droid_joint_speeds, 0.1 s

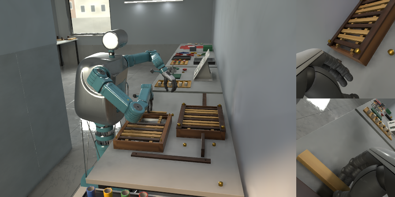R joints 65 21 -79 121 57 -67 3, 325 58 15, 1 0 -100, 0 100 0, 17, tips 15 30 124, 24 62 125, 6 62 125. L joints 104 61 -92 135 60 -69 61, 458 180 137, 0 0 -100, -94 34 0, 25, tips 15 -26 124, 23 -67 125, 6 -67 125. Torso joints 229. Base. Camera 699 -1574 686, -21 92 -33, 98 21 -4

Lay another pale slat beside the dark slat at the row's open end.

[0.08, -0.01, 0.07, 0.07, 0.09, -0.09, 0.06, 0.97, 0.000, 0.000, 0.000, 0.000, 0.000, 0.000, 0.000, 0.000, 0.000, 0.00, 0.00, 0.00, 0.00, 0.00, 0.00, 0.00, 0.73, 0.000, 0.000, 0.000, 0.000, 0.000, 0.000, 0.000, 0.000, 0.000, 0.000, 0.000, 0.000, 0.00]
